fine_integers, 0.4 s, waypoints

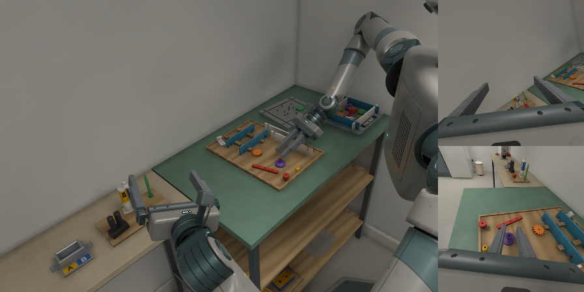R 420 -342 70, 67 46 -58, 56 -83 0, 29. L 652 225 413, 57 -82 -7, -79 -53 -30, 128. Base. Camera 375 741 901, 21 -78 -59, -98 -20 -9
42006,-34175,7037,-24591,-7569,-12690,2889,65179,22528,41278,16352,-11960,17849,12800,0,0,0

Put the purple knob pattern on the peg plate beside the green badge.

42225,-33905,4149,-24451,-7713,-12747,2889,65127,22528,41304,16335,-11964,17869,12800,2,3,4
